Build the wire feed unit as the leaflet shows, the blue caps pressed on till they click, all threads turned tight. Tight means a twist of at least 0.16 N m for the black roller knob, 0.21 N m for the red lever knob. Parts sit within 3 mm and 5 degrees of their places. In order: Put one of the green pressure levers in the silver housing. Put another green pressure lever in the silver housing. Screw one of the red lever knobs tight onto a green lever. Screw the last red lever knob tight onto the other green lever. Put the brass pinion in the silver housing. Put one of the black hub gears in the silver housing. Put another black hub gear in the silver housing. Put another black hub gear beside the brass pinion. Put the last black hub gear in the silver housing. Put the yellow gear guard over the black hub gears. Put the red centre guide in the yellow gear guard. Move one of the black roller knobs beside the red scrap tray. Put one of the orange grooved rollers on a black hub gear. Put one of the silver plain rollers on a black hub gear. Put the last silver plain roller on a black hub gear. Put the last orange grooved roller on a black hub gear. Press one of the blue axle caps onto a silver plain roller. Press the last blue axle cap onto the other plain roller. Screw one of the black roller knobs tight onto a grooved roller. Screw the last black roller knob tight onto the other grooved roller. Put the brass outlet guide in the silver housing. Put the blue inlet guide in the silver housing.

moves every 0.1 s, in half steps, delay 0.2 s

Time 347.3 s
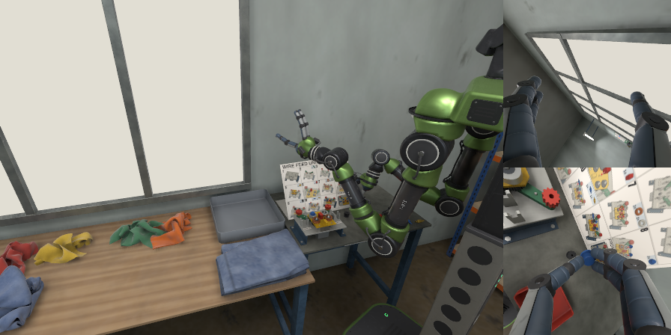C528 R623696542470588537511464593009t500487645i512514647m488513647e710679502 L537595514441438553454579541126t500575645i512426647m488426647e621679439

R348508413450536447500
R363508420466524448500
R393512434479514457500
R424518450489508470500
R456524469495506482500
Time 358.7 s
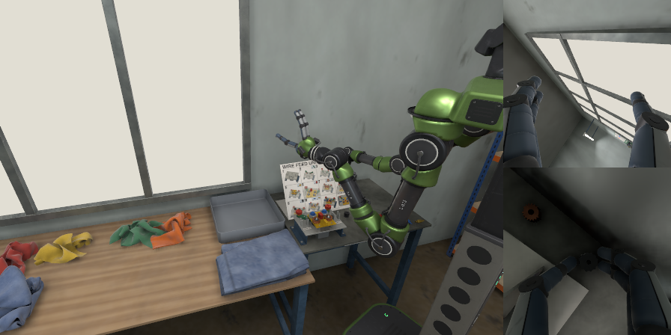C528 R623731626474592530550486586025t500479646i512520647m488521647e688657551 L537595514441438553454579541126t500575645i512426647m488426647e622679439

Rt500499500i500496500m500496500
R502498499500500500500t500501500i500499500m500500501
Rt500505498i500499499m500499499
R501498497500500500500t500510497i500496498m500496498
Rt500511496i500493497m500493497
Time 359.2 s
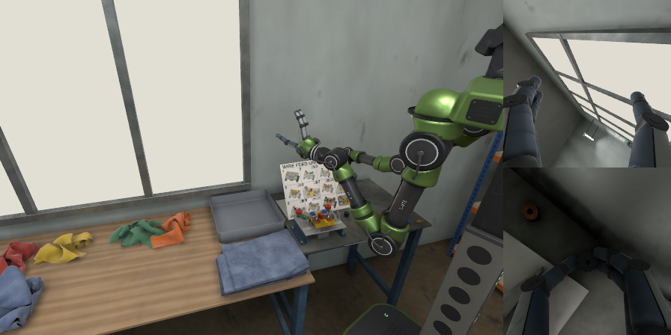C528 R623732626474592530550486585023t500479646i512518647m488519647e688657551 L537595514441438553454579541126t500575645i512426647m488426647e622679439

Rt500509497
Ri500493498
R502498499
hold
hold
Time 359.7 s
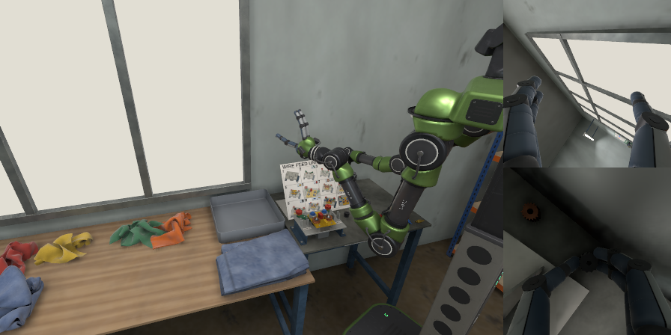C528 R623732626474592530550486585020t500482645i512518646m488519646e688657551 L537595514441438553454579541126t500575645i512426647m488426647e622679439

R502494499
R504488498498498501500
R517476493495496507500
R536466486490494515500
R567464474490494516500
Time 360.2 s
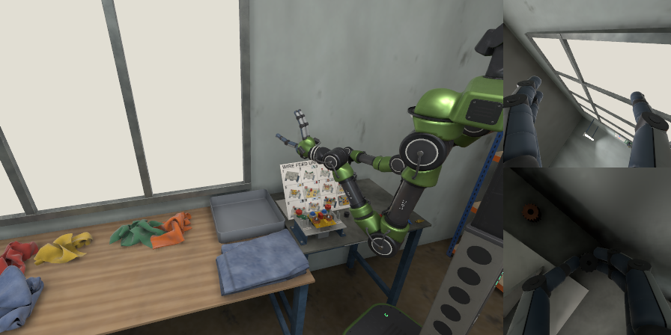C528 R623730626473592529550487586020t500482645i512518646m488519646e688657551 L537595514441438553454579541126t500575645i512426647m488426647e622679439

R595468461492492515500
R621474450499494507500
R634480441504494500500
R639484429508496494500
R635486418511496490500
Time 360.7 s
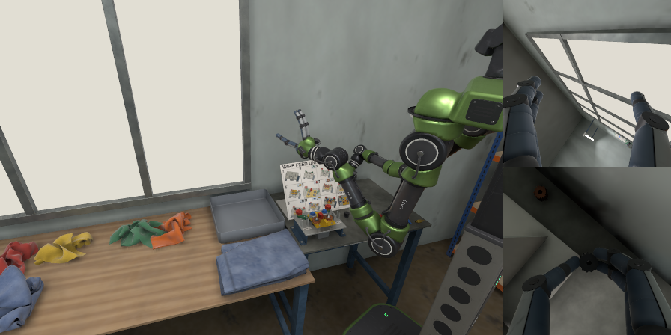C528 R641724618464590525546494588020t500482645i512518646m488519646e701668540 L537595514442438553454579541126t500575645i512426647m488426647e622679438

R620488397510492488500
R599488374508488489500
R569490351507486492500
R544492339508488494500
R524494343505488497500
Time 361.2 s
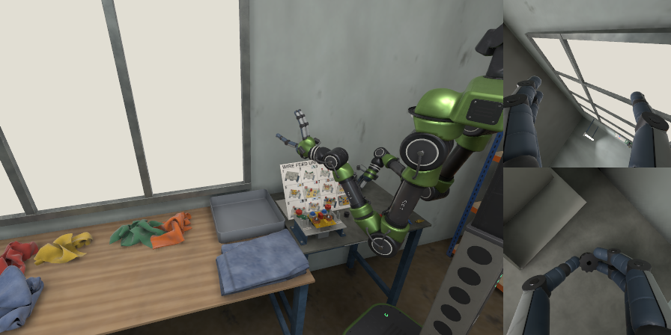C528 R662722597468590529541486590020t500482645i512518646m488519646e712678515 L537595514442438553454579541126t500575645i512426647m488426647e622679439

R511494361504488498500
R504494392500488500500
R499496421
R500498453
hold
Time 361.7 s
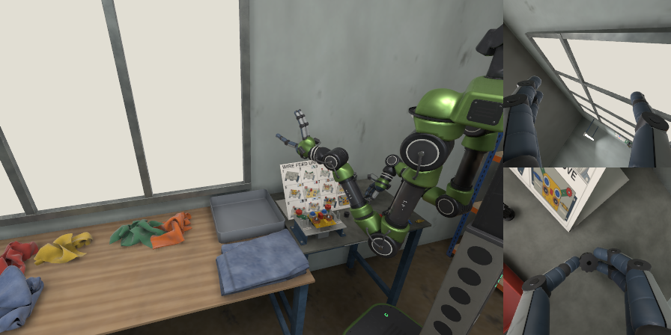C528 R664721572467590529534482593020t500482645i512518646m488519646e720679492 L537595514441438553454579541126t500575645i512426647m488426647e622679439

R500500491500498500500
R501500497
hold
hold
hold
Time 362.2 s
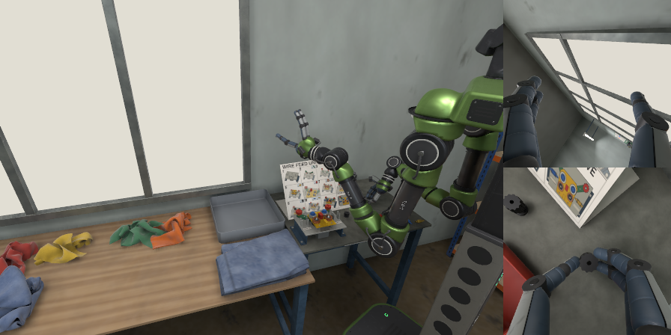C528 R664721569467590528532483593020t500482645i512518646m488519646e721679490 L537595514441438553454579541126t500575645i512426647m488426647e622679439

hold
R501500497
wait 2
R501496497 L501494497
R502484499e499486503 L502484499e498486501
R502468499e499470503 L502468499e500470500
R500450500e499454503 L504450498e498454501
R502436499e499446503 L503436496e494446505
R501432497e499444503 L503432496e492442506
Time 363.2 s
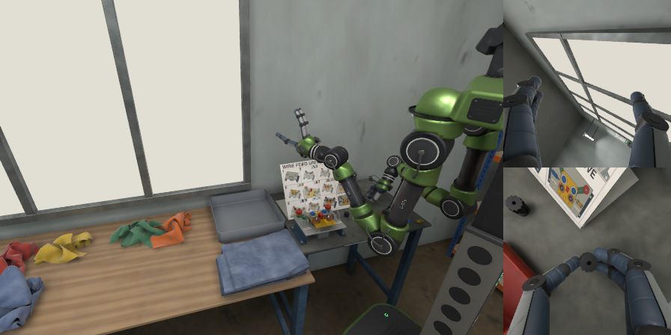C528 R664718569467590528532483593020t500482645i512518646m488519646e721675490 L537592515441438553454579541126t500575645i512426647m488426647e621675439

R501434497e499444503 L501436497e494442505
R500440500e499444503 L501440497e498444501
R500442500e499444503 L502440499e498444501
R502444499e499444503 L502442499e500444500
R502444499e500444500 L504444498e500444500
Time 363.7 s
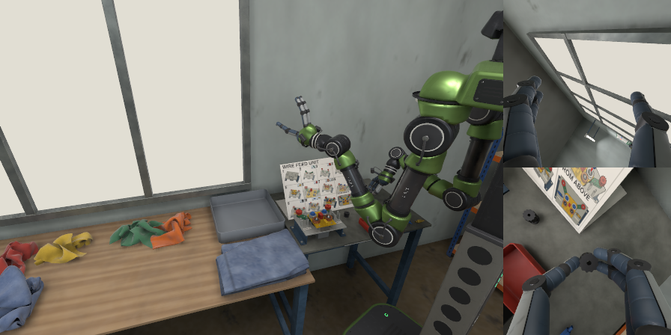C528 R664706569467590528532483593020t500482645i512518646m488519646e721664491 L537580514441438553454579541126t500575645i512426647m488426647e620664440

R501444497e500444500 L503444496e502444499
R501444497e500444500 L503444496e502444499
R501450497t500507498m500492497e500444500 L501450497e506444495
R502464499e500452500 L501464497e510454493
hold
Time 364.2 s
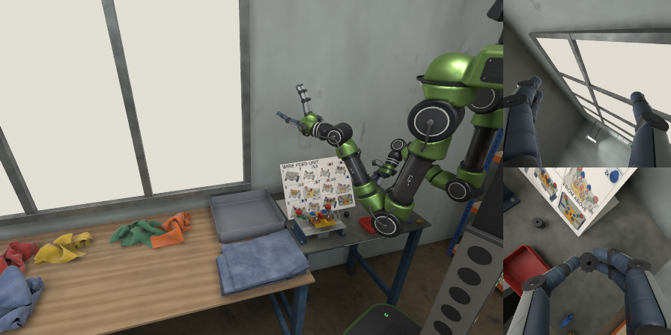C528 R664695569467590528532483593020t500482645i512518646m488519646e721653490 L537569514441438553454579541126t500575645i512426647m488426647e620653440

hold
hold
L502498499
hold
hold
R484500483500498500500
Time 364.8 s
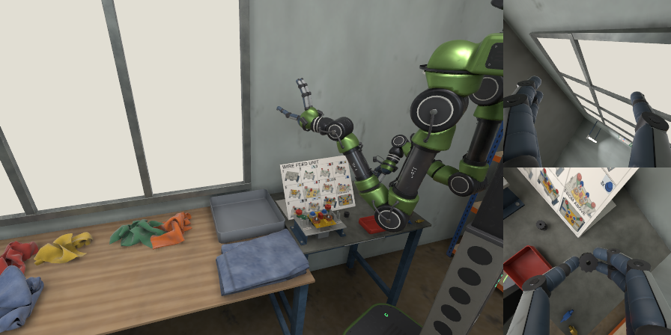C528 R664692569467590528532483593020t500481645i512517646m488518646e721650490 L537566514441438553454579541126t500575645i512426647m488426647e622649439

R463500468499494498500
R430502440497490499500
R402504420497486499500
R382506404497484499500
R373506395497482499500
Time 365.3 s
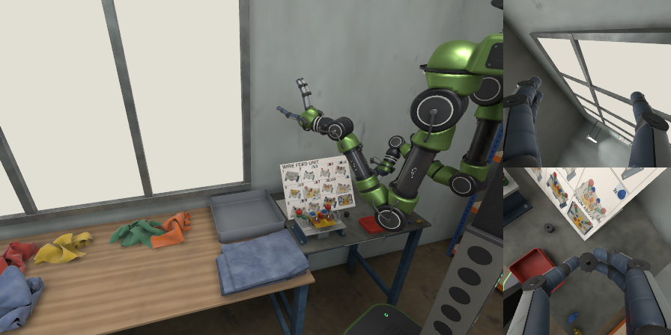C528 R657692564467591527529483594020t500481645i512517646m488518646e721649490 L537566514441438553454579541126t500575645i512426647m488426647e622649439

R368506391495480498500
R368506391495480498500
R366506392495480498500
R368506391496480500500
R367504389496480500500
